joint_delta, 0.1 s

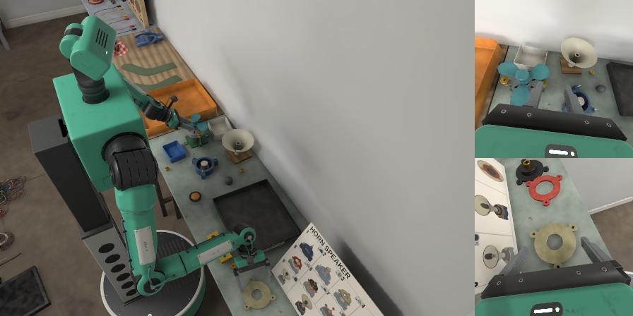R joints -14 19 3 102 -20 -95 -81, 345 -514 854, -10 -63 -77, -99 16 0, 110. L joints 10 70 -62 133 -12 -51 -95, 423 287 996, 74 -13 -66, -12 -99 6, 44. Torso joints 853. Base. Camera 32 -954 2183, 31 59 -75, 88 -47 0

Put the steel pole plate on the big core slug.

R499502503485503516504500 B500500500
